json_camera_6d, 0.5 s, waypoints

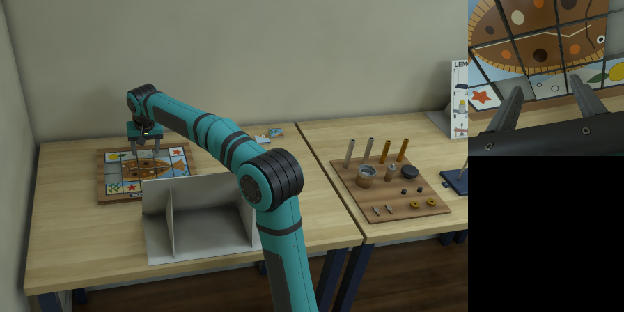R -296 -19 1575, -12 66 74, -97 10 -24, 65. Base. Camera 1010, 7 -79 -61
{"arm": {"position": [-0.296, -0.019, 1.575], "rotation": [0.228, 0.744, -0.629, -0.967, 0.096, -0.237], "gripper": 0.065}, "base": [0.000, 0.000, 0.000]}

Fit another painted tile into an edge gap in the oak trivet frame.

{"arm": {"position": [-0.114, -0.064, 1.626], "rotation": [0.698, 0.588, -0.409, -0.690, 0.399, -0.604], "gripper": 0.064}, "base": [0.000, 0.000, 0.000]}
